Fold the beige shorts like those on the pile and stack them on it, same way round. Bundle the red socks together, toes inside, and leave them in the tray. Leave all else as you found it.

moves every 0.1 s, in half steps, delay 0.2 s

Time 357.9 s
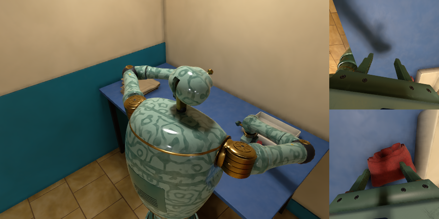C537 R614741473515598515569479569085e630670399 L523698514508600503592491538060e446645524

R500502500
hold
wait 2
R501500498500500500497
R500502500
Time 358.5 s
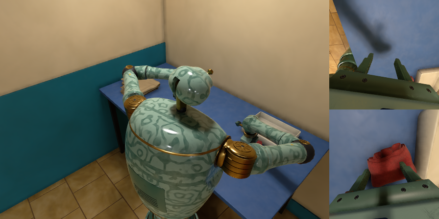C537 R614741473515598515569479569085e630670399 L523698514508600503592491538060e446645524

R502502501502500499497
hold
R502500501501500498497
R501500502501500498500
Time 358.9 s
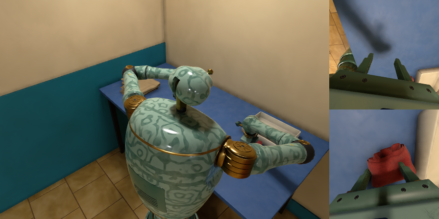C537 R614742473516598516569478569079e630670399 L523698514508600503592491538060e446645524

R501502502502500499497
R501502502
R502500501501500498497
R504500501501500498500
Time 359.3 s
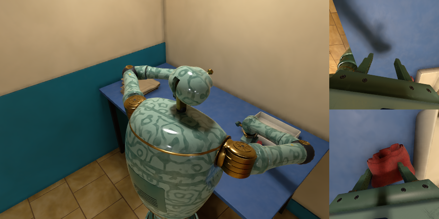C537 R614742473516597517569476569074e630670399 L523698514508600503592491538060e446645524

R501500502502500499497
R501502502502500499500
R502502501502500499497
R501502502503500497500
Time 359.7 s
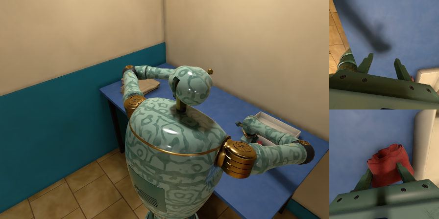C537 R615742474518597518568475569068e630670399 L523698514508600503592491538060e446645524

R503500503501500496497
hold
R503502503502500499497
R501502502505500497500
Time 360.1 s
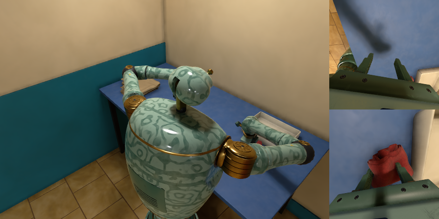C537 R615742474519596519568473568063e630670399 L523698514508600503592491538060e446645524

R502500501503500497497
R503500503503500497500
R503500503503500497497
R504502501503502497500
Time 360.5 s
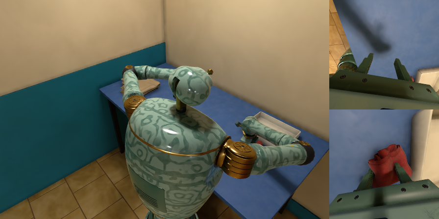C537 R615742475521596521567470568058e630671399 L523698514508600503592491538060e446645524

R504502501503500497497
R503502503503500497500
R503500503503500497497
R503500503504500495500
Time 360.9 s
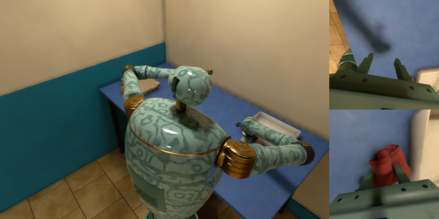C537 R616742475523595523567468567053e630671398 L523698514508600503592491538060e446645524

R501500502506500495497
R501502502506500495500
R504502501506500495497
R503502503
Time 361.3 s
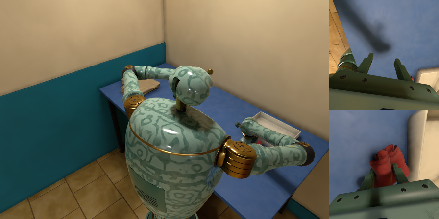C537 R616741475526593526566464566048e630671398 L523698514508600503592491538060e446645524

R503500503504500495497
R503500503506500494500
R502500501506500495497
hold
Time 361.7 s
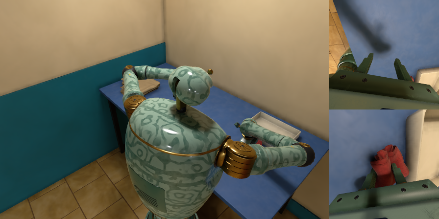C537 R617741476528592528565460565043e630672397 L523698514508600503592491538060e446645524

R501500502501500498497
hold
R500500500500500500497
hold
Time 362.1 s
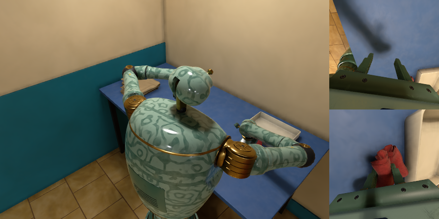C537 R617741476530591529564458565037e630672397 L523698514508600503592491538060e446645524

R500500500502500501497
hold
R498500499500500500497
hold
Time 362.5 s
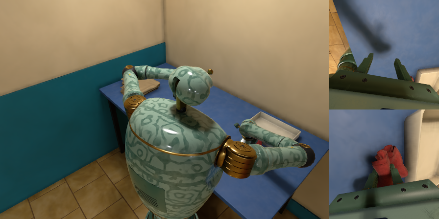C537 R617742476530591530564458564032e630672397 L523698514508600503592491538060e446645524

R500500500500500500497
hold
R501500498500500500497
hold
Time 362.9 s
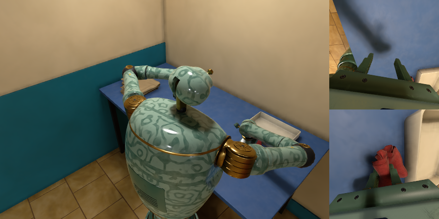C537 R617741476530591530564458564028e630672397 L523698514508600503592491538060e446645524

R500500500500500500497
R500500500500500500495
R498500499500500500495
R499500498500500500495
